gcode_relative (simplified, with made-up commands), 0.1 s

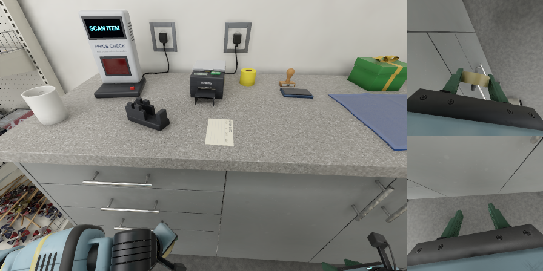R 414 -358 633, 50 8 -86, 16 -99 0, 58. L 430 124 648, 37 -11 -92, -71 61 -36, 55. Head 3 38. Camera 231 4 1218, 79 4 -62, 5 -100 0

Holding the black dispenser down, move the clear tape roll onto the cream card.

T2 G91 G1 X0.5 Y-3.0 Z22.2 A-1.7 B0.3 C3.7 S44.7
